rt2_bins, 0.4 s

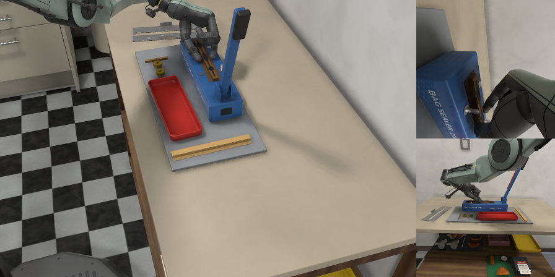R 601 313 86, -1 -76 -64, 100 -3 1, 10, tips 20 35 149, 21 76 150, 8 53 89, -13 48 80. Camera 263 -754 838, 22 69 -69, 95 -31 -1

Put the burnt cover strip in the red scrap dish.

0 128 128 128 128 128 128 248 128 132 128 128 125 128 128 128 128 128 128 128
